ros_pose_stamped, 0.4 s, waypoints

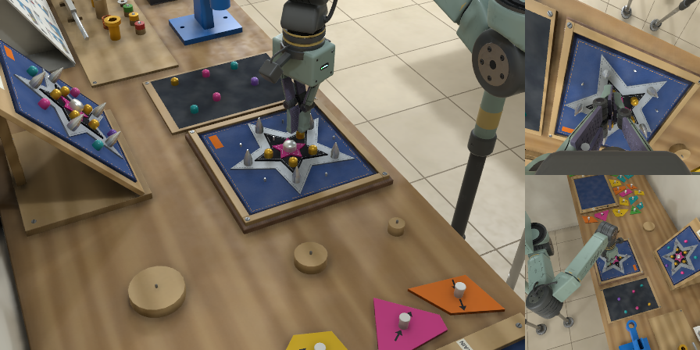R 547 -125 48, 0 0 -100, -33 94 0, 0. Base. Camera 979 637 681, -32 -69 -65, -90 44 -2
pose: {position: {x: 0.5468, y: -0.1250, z: 0.0476}, orientation: {x: -0.168, y: 0.986, z: -0.002, w: 0.001}}
gripper: {position: 0.0000}
base: {forward: 0.0000, left: 0.0000, turn_left: 0.000}

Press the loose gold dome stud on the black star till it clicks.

pose: {position: {x: 0.5468, y: -0.1264, z: 0.0465}, orientation: {x: -0.168, y: 0.986, z: -0.002, w: 0.000}}
base: {forward: -0.0001, left: -0.0001, turn_left: 0.000}
